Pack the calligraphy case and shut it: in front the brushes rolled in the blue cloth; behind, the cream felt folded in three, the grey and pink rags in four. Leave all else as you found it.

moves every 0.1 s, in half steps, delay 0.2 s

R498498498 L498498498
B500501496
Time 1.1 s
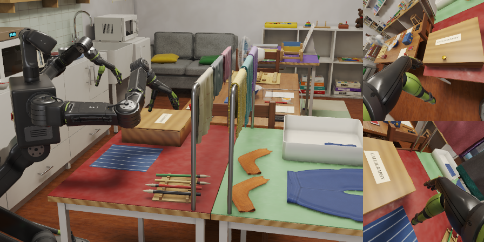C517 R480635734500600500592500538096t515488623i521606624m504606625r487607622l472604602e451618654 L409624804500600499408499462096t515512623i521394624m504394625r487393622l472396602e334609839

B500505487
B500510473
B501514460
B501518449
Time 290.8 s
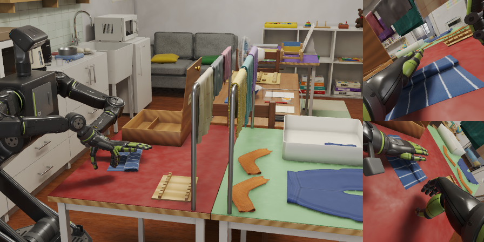C517 R426671658500600500589500546050t515514625i521579626m504580625r488580622l473582609e341615607 L446689696550583477414552499030t555396574i527357597m504346602r482355597l460377585e418648781

L500506502
L498504502
L498504502
L500504502
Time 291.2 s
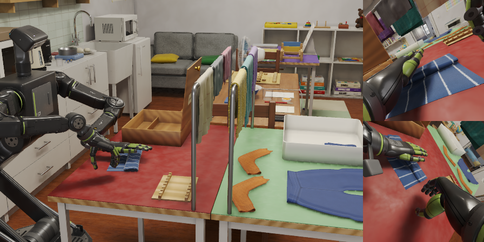C517 R426671658500600500589500546050t515514625i521579626m504580625r488580622l473582609e341615607 L446690697551583476415552499030t555396574i527357597m504346602r482355597l461377585e418649781

L500504502
L500504502
L498504502
L498504502
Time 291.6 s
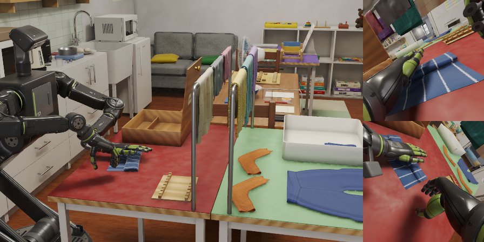C517 R426671658500600500589500546050t515514625i521579626m504580625r488580622l473582609e341615607 L446692697551583476415552499030t555396574i527357597m504346602r482355597l460377585e418649781

L500504502
L500506502
L500506502
L500504502
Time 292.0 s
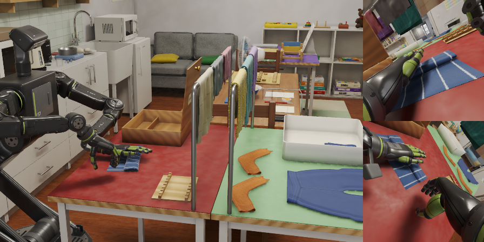C517 R426671658500600500589500546050t515514625i521579626m504580625r488580622l473582609e341615607 L446693697551583476415552499030t555396574i527357597m504346602r482355597l460377585e417650781

L498504502
L498506502
L498506502
L500504502
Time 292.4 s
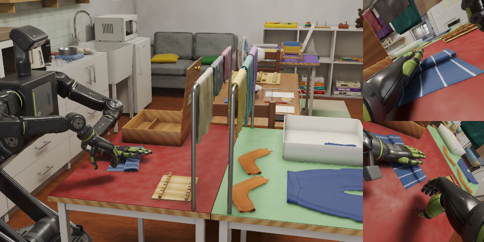C517 R426671658500600500589500546050t515514625i521579626m504580625r488580622l473582609e341615607 L446695697551583476415552499030t555396574i527357597m504346602r482355597l460377585e417651781

L500504502
L500504502
L498504502
L498502502
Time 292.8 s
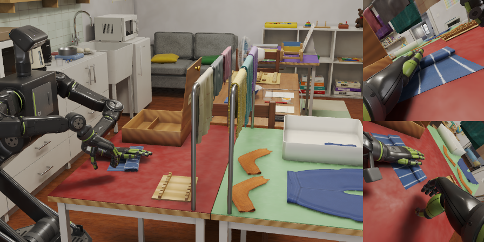C517 R426671658500600500589500546050t515514625i521579626m504580625r488580622l473582609e341615607 L446696697551583476415552499030t555396574i527357597m504346602r482355597l461377585e417652781

L500500502
Le503494496
hold
hold
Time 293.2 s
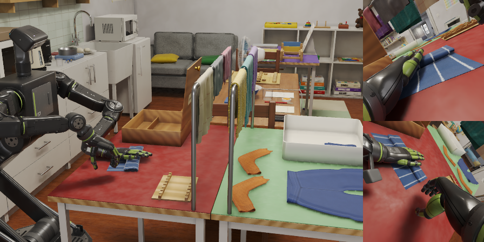C517 R426671658500600500589500546050t515514625i521579626m504580625r488580622l473582609e341615607 L446697697551583476415552499030t555396574i527357597m504346602r482355597l461377585e417652781

hold
L499496506502500500500
L498494510504498501500
L500494512506498501500
L498494512506498501500
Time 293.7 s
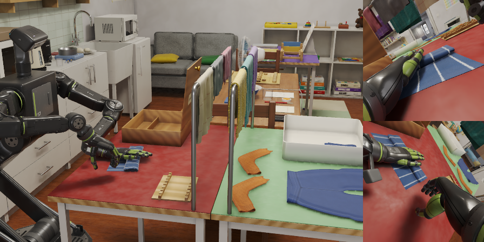C517 R426671658500600500589500546050t515514625i521579626m504580625r488580622l473582609e341615607 L446697697551583477415552500030t555396574i527357597m504346602r482355597l460377585e417651781

L496494512506498501500
L496494510508498501500
L496496510508498499500
L494496511508500499500
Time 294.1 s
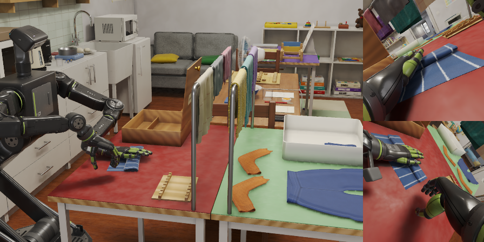C517 R426671658500600500589500546050t515514625i521579626m504580625r488580622l473582609e341615607 L446696699550584482414551501030t555396574i527357597m504346602r482355597l460377585e417650781

L492496511508500501500
L492496509508498501500
L489496506508498501500
L489496506508498501500
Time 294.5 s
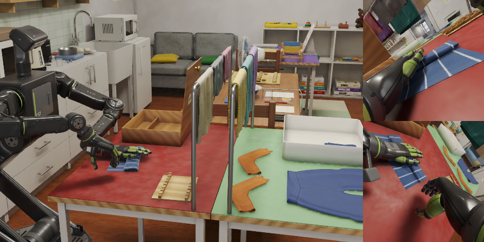C517 R426671658500600500589500546050t515514625i521579626m504580625r488580622l473582609e341615607 L445695702550586487414551503030t555396574i527357597m504346602r482355597l460377585e418650781

L489496506506498501500
L489500504504498501500
L489504504
L489504504
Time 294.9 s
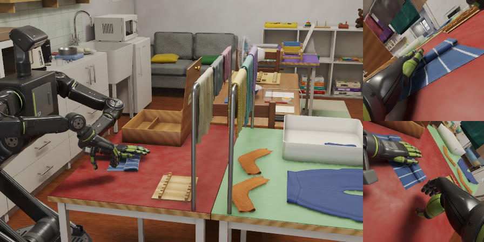C517 R426671658500600500589500546050t515514625i521579626m504580625r488580622l473582609e341615607 L443695703549587493413550505030t555396574i527357597m504346602r482355597l460377585e418650780

L491502503
hold
L498498502
hold
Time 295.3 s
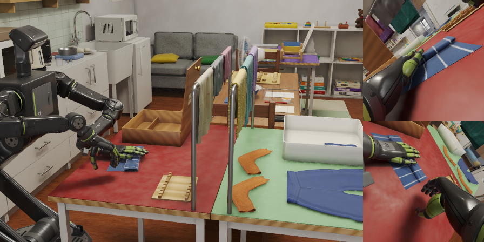C517 R426671658500600500589500546050t515514625i521579626m504580625r488580622l473582609e341615607 L441696703549587493413550505030t555396574i527357597m504346602r482355597l461377585e417651779

hold
hold
L498502502500502500500e502494498
L498506502
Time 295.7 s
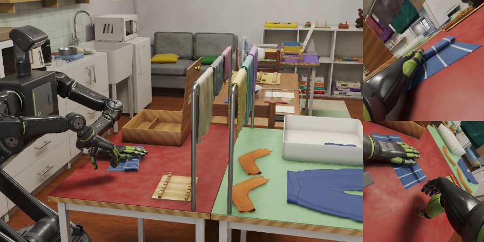C517 R426671658500600500589500546050t515514625i521579626m504580625r488580622l473582609e341615607 L441696703549587493413550505030t555396574i527357597m504346602r482355597l460377585e417651779

L500504502
L500504502
L500502502
L498502502
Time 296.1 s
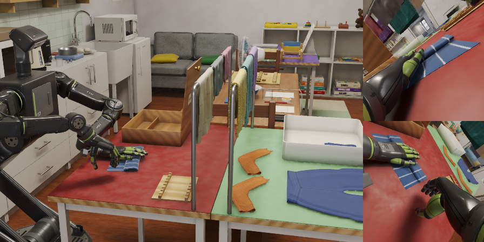C517 R426671658500600500589500546050t515514625i521579626m504580625r488580622l473582609e341615607 L441697703549587493413550505030t555396574i527357597m504346602r482355597l461377585e417650779

L498502502
L500504502
L500504502
L500498502
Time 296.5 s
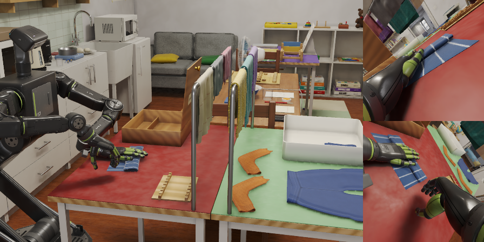C517 R426671658500600500589500546050t515514625i521579626m504580625r488580622l473582609e341615607 L441698703549587493413550505030t555396574i527357597m504346602r482355597l460377585e417651779

hold
L500498502l499500501
hold
hold
